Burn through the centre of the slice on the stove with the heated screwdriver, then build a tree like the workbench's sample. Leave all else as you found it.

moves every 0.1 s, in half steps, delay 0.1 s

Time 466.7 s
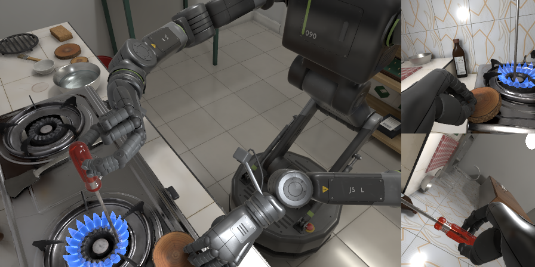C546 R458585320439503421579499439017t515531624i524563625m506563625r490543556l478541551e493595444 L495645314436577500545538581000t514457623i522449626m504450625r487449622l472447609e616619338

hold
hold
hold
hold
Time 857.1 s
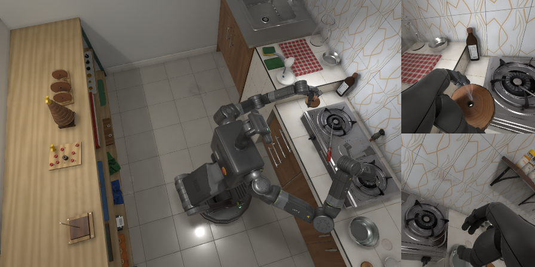C565 R702811344526597499596474495028t515525624i524568625m506568625r490540566l478539560e647823291 L679847477532591474436500423089t515504624i524401625m506400625r490458556l478458551e592859480

L419418491498522501500e485466539
L419420491499520503500e474450555
L418418493501520502500e465434566
L420420493500520500500e457428567
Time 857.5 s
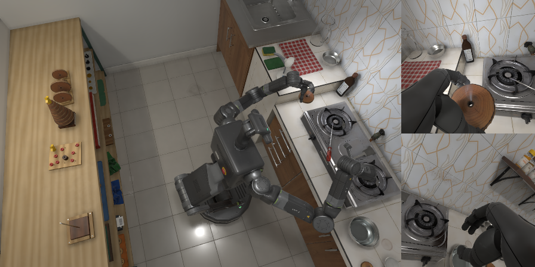C565 R702811344526597499596474495028t515525624i524568625m506569625r490540566l478539560e647823291 L660829475527591469424501435089t515504624i524401625m506400625r490458556l478458551e586849492

L425424491498520501500e454428559
R498496501 L434432492498518501500e455430548
L445444493498514501500e458440539
L465466495498510501500e470462525
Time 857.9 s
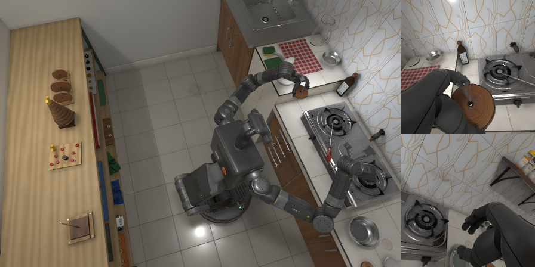C565 R702811344526597499596474495028t515525624i524568625m506569625r490540566l478539560e647823291 L646815473523591466416501445089t515504624i524401625m506400625r490458556l478458551e577835503

hold
L498496501
hold
hold
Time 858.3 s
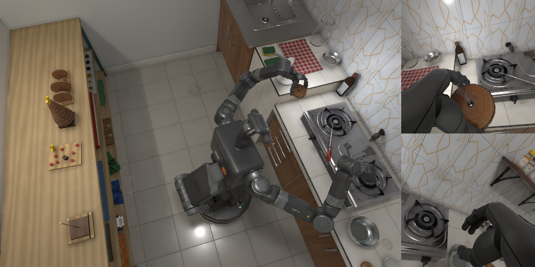C565 R702811344526597499596474495028t515525624i524568625m506568625r490540566l478539560e647823291 L645814473522591465415500447089t515504624i524401625m506400625r490458556l478458551e575833504

hold
L496496499
L496496499
hold
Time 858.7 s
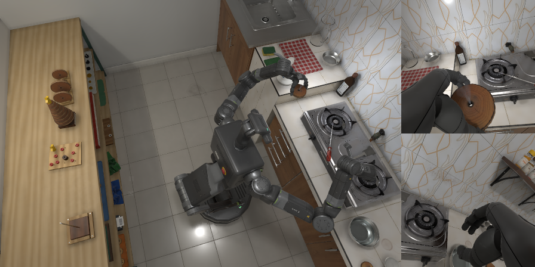C565 R702811344526597499596474495028t515525624i524568625m506568625r490540566l478539560e647823291 L645813472522591465415500447089t515504624i524401625m506400625r490458556l478458551e575833504

L497498499
Lt502486502i499509501m499507501r500499499
hold
hold
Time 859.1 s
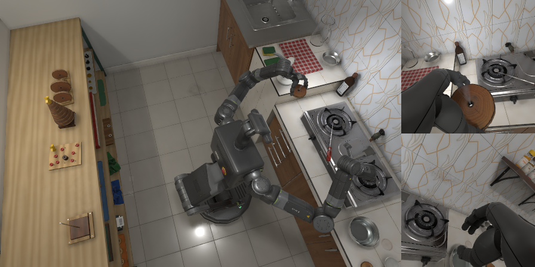C565 R702811344526597499596474495028t515525624i524568625m506568625r490540566l478539560e647823291 L645813472522591465415500447089t515505624i524401625m506400625r490458556l478458551e575833504

B500500497
B500500494
B500500489
B500500486
